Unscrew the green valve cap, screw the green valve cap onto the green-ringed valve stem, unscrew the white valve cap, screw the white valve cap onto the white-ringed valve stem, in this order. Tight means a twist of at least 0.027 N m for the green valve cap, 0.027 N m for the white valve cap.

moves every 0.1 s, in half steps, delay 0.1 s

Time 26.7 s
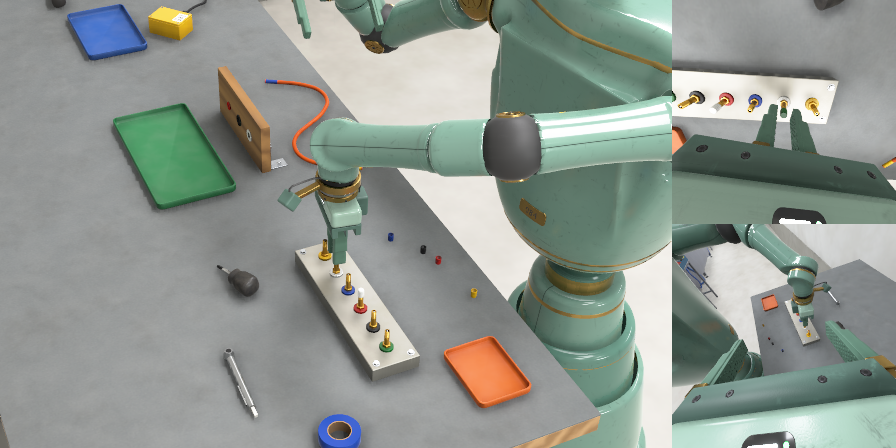C539 R511723658521548415403498475110e531758724 L509792597501600499475501597019e566712561

L500500500500500500489
hold
hold
hold
L500500500502474501497
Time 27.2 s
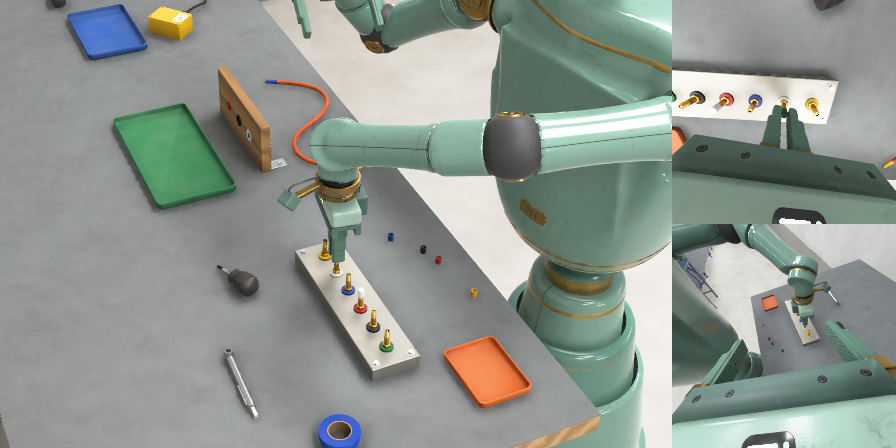C539 R511723658521548415403498475110e531758724 L509792597501600499475501597009e566712561

L500500500502430501506
L500500500500400500500
R500500500 L500500500500392500500e503508495
L500500500500390500500
L502500501500390500500
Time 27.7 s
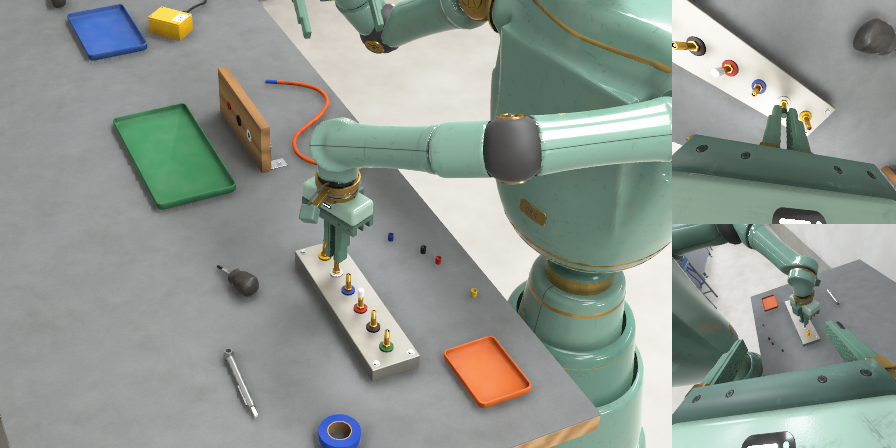C539 R511723658521548415403498475110e531758724 L509792597501600499422501562009e566713561

L502500501500390500500
L502500501502388501500
L502500501502388501500
L502500501500390500500
L500500500500390500500
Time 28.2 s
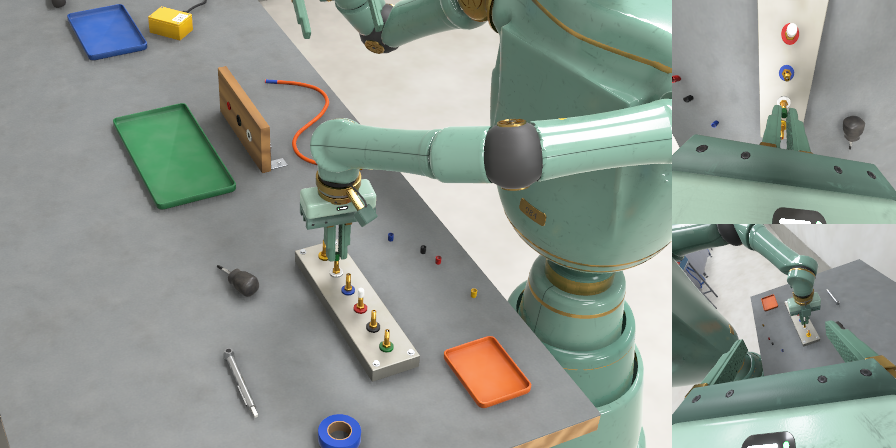C539 R511723658521548415403498475110e531758724 L509792597500600500407500463009e567714560

L500500500500390500500
L500500500502390501500
L502500501500388500500
L500500500500390500500
L500500500500390500500e506514494
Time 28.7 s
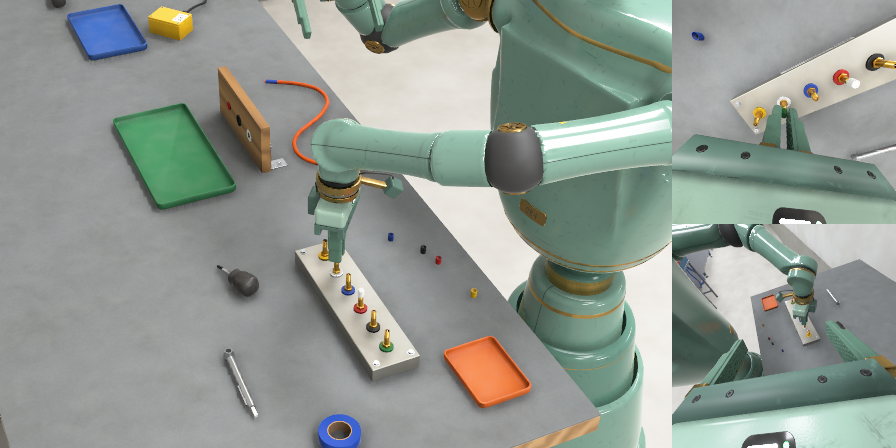C539 R511723658521548415403498475110e531758724 L509792597500600500484500401009e567716559

L500500500502390501500
L500500500502390501500
L500500500500390500500
L500500500500390500500
L500500500500388500500
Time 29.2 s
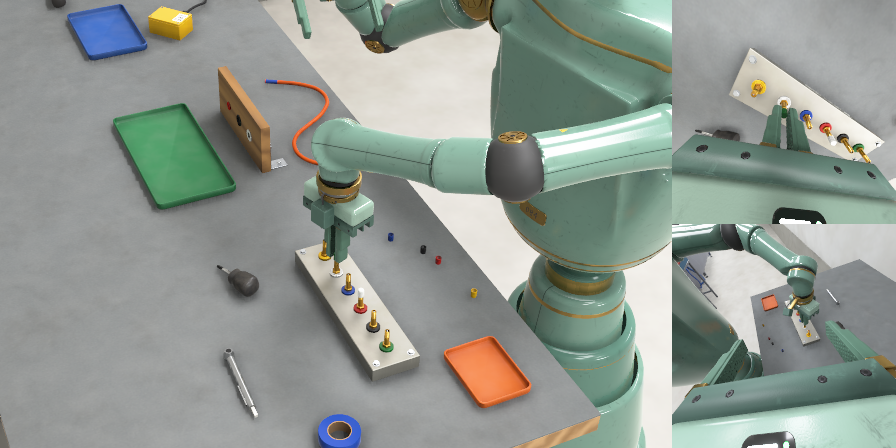C539 R511723658521548415403498475110e531758724 L509792597500600499577500436009e567719558

L501500498502390501500
L501500498502390501500
L501500498500388500500
L501500498501388498500
L501500498500390500500
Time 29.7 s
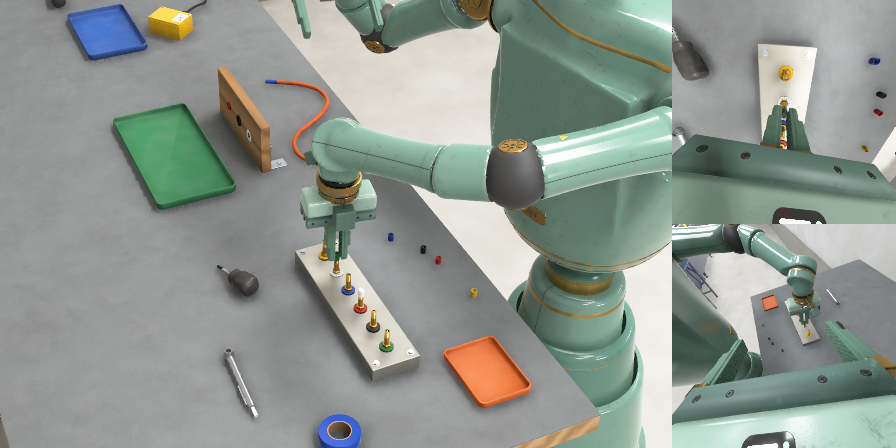C539 R511723658521548415403498475110e531758724 L509792597500600499594500534009e568721558

L501500498500408500500
L501500498500438500500
L501500498500468500500
L501500498500488500500
hold
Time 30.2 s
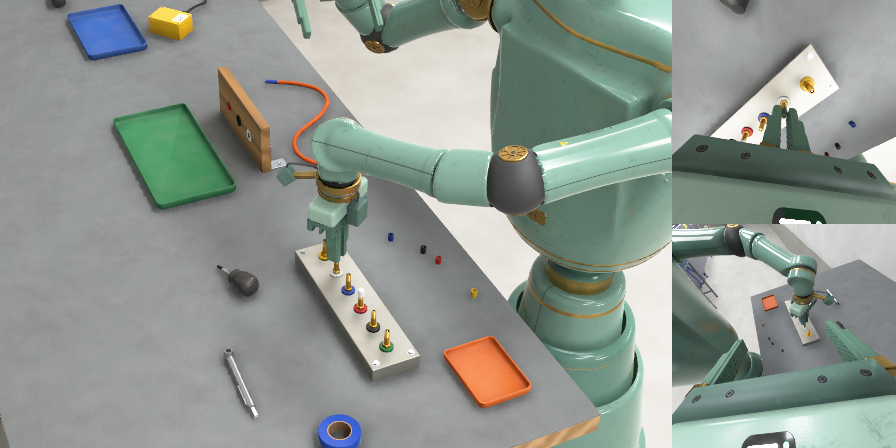C539 R511723658521548415403498475110e531758724 L509792597500600500549500587009e568724557

hold
L501500498498500499510
hold
hold
hold
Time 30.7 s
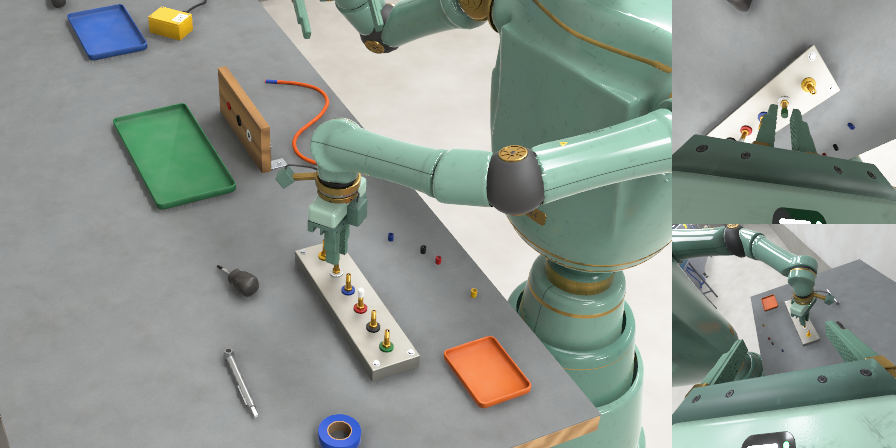C539 R511723658521548415403498475110e531758724 L509792597501600499547500588019e568724558

L502498501500526500500
L502498501500570500500
L500498500500600500500
L499498502500610500500
L500498500500612500500
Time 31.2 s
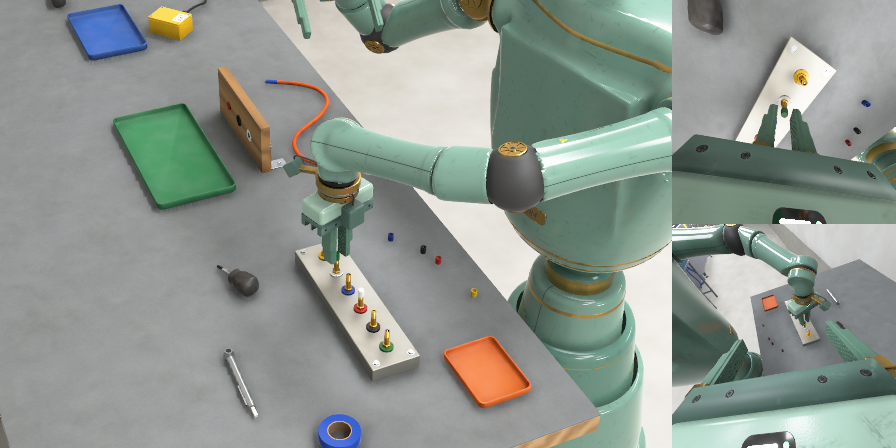C539 R511723658521548415403498475110e531758724 L509792597500600499581500559019e568722558

L502500501500612500500
L502500501500610500500
L500498500500610500500
L500498500500610500500
L500500500500612500500
